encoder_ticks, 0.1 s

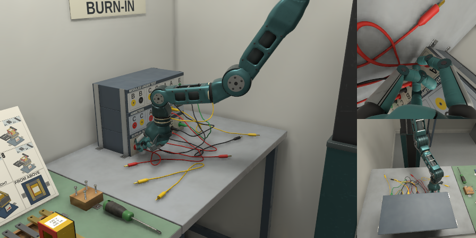R joints -21 24 58 0 -83 20, 566 151 881, 63 0 -77, 77 1 63, 16, tips 0 30 106, 9 5 149, -8 5 149. Torso joints 836. Base. Camera -256 1079 1441, 55 -77 -34, -82 -58 -1
1812,2321,2712,2050,1100,2278,16,0,30,106,9,5,149,-8,5,149,836,0,0,2048

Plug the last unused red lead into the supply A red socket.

1810,2310,2731,2048,1103,2281,21,0,30,106,-11,-6,134,12,-7,134,836,0,0,2048
